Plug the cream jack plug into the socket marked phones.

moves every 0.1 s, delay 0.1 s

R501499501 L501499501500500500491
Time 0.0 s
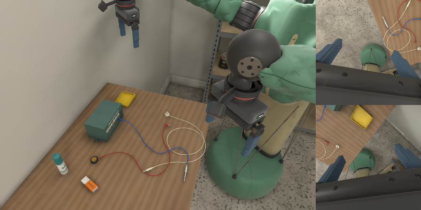C543 R471603455500600500448500586110e495566578 L540604333500600500448500586110e659569294

L496503503500500501500
R501498500 L487510506499501502474
R501498500 L476520510498501504500
L467528513497501505482
L461534516496502506500e463509505
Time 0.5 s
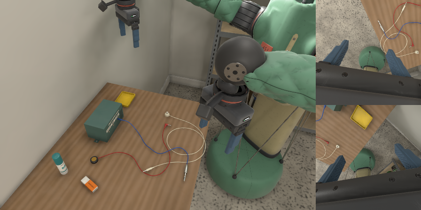C543 R471603455500600500448500586110e495566578 L533611336496600498449500586073e655570294

L460535517496502507483e462510506
L461536516497502507500e464513506
L463536515497502507483e464515507
L463538515496502507500
L465539514496501507486
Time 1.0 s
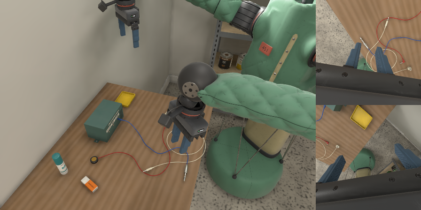C543 R471603456500600500448500586110e495566578 L512630344485599492452500588032e638575297

L467542513497501507500
L468544512497502507500
L473543510497502507500e472520508
L479542508497502507500e476521507
L487534504497501506500
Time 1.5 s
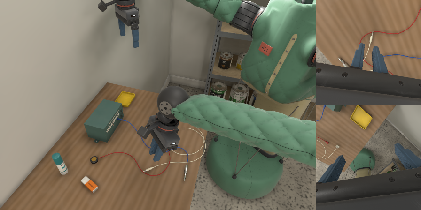C543 R470603456500600500448500586110e495566578 L495653351475596487455500589018e622584301

L494528503498501504500
L499516501499500503500
L501506500
hold
hold
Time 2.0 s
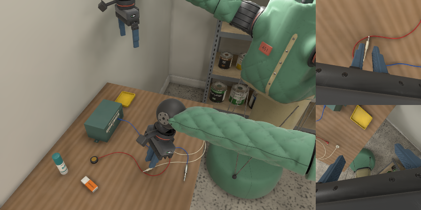C543 R471603456500600500448500586110e495566578 L492663352469594485456500590018e619590301

hold
hold
L502498499
L503497498
hold
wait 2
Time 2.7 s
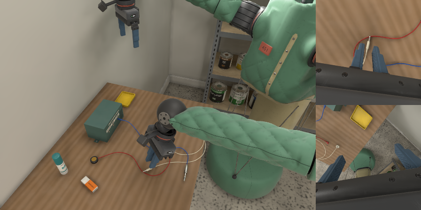C543 R471603456500600500448500586110e495566578 L492663351469594485456500590018e620590301

L500511501500500500497
L500522501500499500500
L500522500
L501512499
L502505499
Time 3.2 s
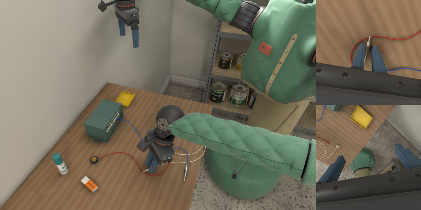C543 R470603455500600500448500586110e495566578 L492671352470594485455500589015e618594301

hold
hold
hold
L501499500500500500485
hold
hold
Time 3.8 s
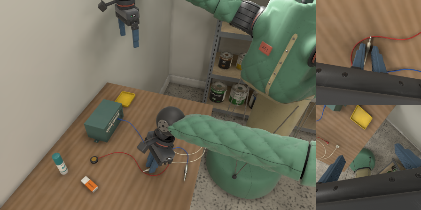C543 R471603456500600500448500586110e495566578 L492671352469594485455500589015e618594301

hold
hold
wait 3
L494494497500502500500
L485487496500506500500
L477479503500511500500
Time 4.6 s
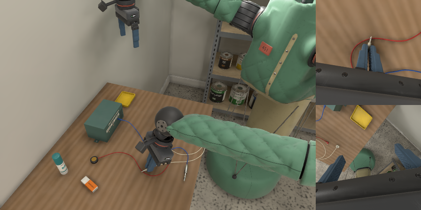C543 R471603456500600500448500586110e495566578 L490670351469594485457500590005e618594302

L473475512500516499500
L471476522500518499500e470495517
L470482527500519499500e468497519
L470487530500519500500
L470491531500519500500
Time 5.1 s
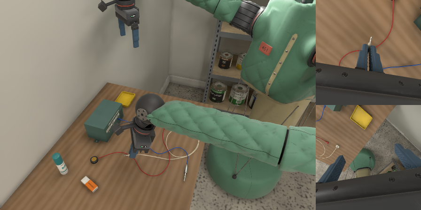C543 R470603456500600500448500586110e495566578 L473660362468595496489501599005e604590310

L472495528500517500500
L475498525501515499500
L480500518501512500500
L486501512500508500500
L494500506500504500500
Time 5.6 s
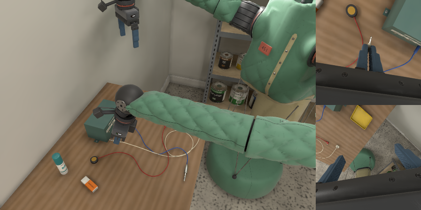C543 R470603456500600500448500586110e495566578 L460660373470595504514500599005e592594318

L499498502
hold
hold
L503499505499503499500
L504500511499505497500
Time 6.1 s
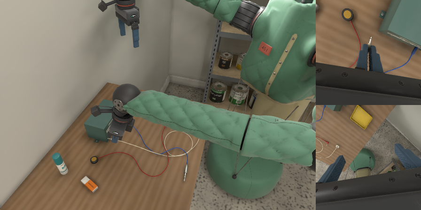C543 R471603456500600500448500586110e495566578 L460660375470595505516500599005e591594319

L504501518499508495500
L504502520499509494500
L502504518499509494500
L500505514499508495500
L498505508499505496500
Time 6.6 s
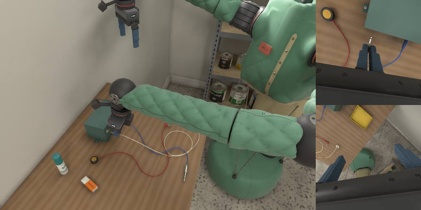C543 R470603456500600500448500586110e495566578 L460662383480598506531500595005e585594324

L498504505499503498500
L499502502
hold
hold
hold
hold
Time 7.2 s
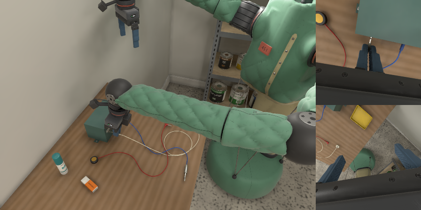C543 R471603456500600500448500586110e495566578 L460664385482598506533500594005e583595326

L499498500500499500500
L497498500
L496498501
L496498501
L497498501
hold
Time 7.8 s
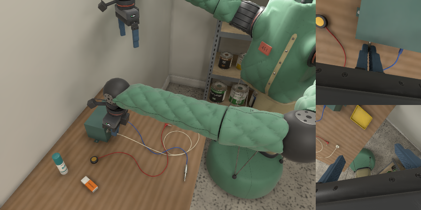C543 R471603456500600500448500586110e495566578 L457663385483598506533500595005e581595328

hold
hold
L498498500
L495498501
L494498502
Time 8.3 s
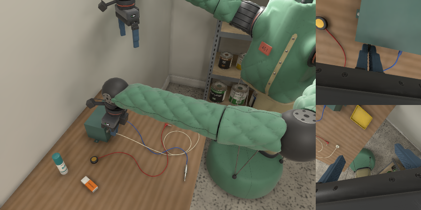C543 R471603456500600500448500586110e495566578 L456663386483598506533500595005e580595329

L494498502
L494498502
L494498502
hold
hold
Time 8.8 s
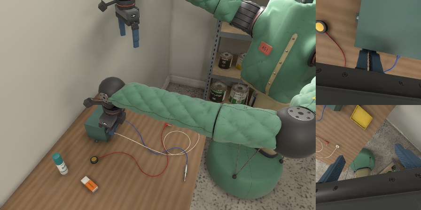C543 R471603456500600500448500586110e495566578 L455663386484599506533500595005e579596330

hold
R501499500 L500498500
L502499499
L503498499
hold
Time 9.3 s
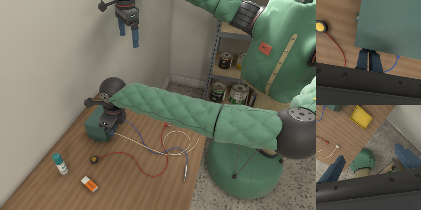C543 R470603456500600500449500586110e495566578 L455663386483598506533500595005e579596330

hold
R503498499 L503498500
hold
R502498500 L503498499
hold
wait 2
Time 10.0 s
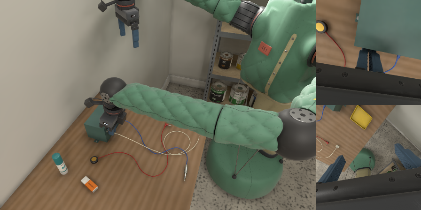C543 R470603456500600500448500586110e495566578 L455663386482598506532500595005e580596329

R502498499 L502498500
hold
hold
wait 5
L502498500500500500516
hold
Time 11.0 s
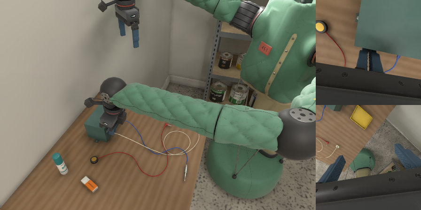C543 R470603456500600500448500586110e495566578 L455663386482598506532500595005e580596329

hold
hold
L502497499
L508489497
L515478494
L524467491
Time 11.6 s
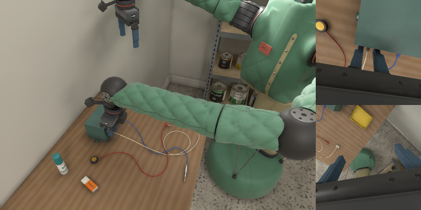C543 R470603456500600500448500586110e495566578 L457661386483598506532500595021e582593327

L529463490
L528465491
L522474493
L512487496
L505495498
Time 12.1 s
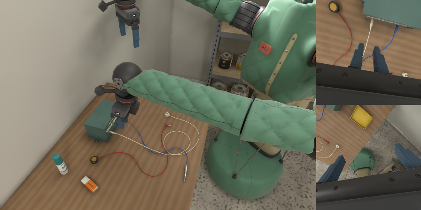C543 R471603456500600500448500586110e495566578 L468646382482598506532501595021e591587320

hold
hold
hold
hold
hold
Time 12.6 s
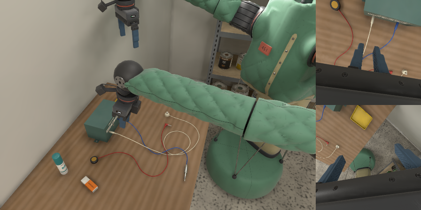C543 R470603456500600500448500586110e495566578 L469645381483598506532500595021e592586320

hold
L501499500
hold
hold
hold
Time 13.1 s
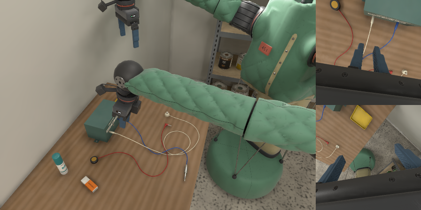C543 R470603456500600500448500586110e495566578 L469645381483598506532500595021e592586320

hold
hold
hold
hold
hold
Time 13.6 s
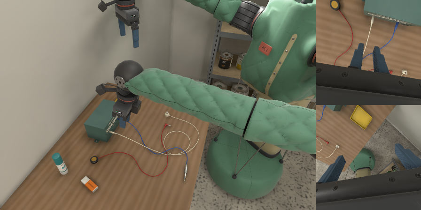C543 R470603456500600500448500586110e495566578 L469645381483598506532500595021e592586320

done
